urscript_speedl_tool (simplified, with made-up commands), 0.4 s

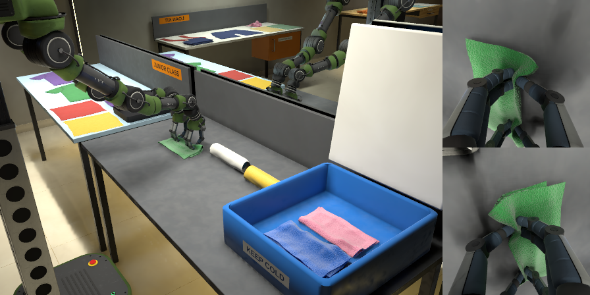R -168 823 1787, -17 98 -13, -79 -22 -57, 3, tips 0 -11 144, 12 8 146, -12 12 145. L -251 822 1891, -17 98 -13, 79 21 57, 0, tips 0 7 144, 12 -11 147, -12 -8 146. Base. Camera 1644, -2 42 91, 100 4 0

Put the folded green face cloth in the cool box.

right: speedl(in_tool([0.004, 0.032, -0.073, 0.06, -0.01, -0.02]), a=5)
right: rq_move(255)
right: set_thumb([0.000, 0.000, 0.000])
right: set_index([0.000, 0.000, 0.000])
right: set_middle([0.000, 0.000, 0.000])
left: speedl(in_tool([-0.004, -0.028, -0.074, -0.05, 0.00, 0.00]), a=5)
left: rq_move(255)
left: set_thumb([0.000, 0.000, 0.000])
left: set_index([0.000, 0.000, 0.000])
left: set_middle([0.000, 0.000, 0.000])
set_base([0.000, 0.000, 0.000])
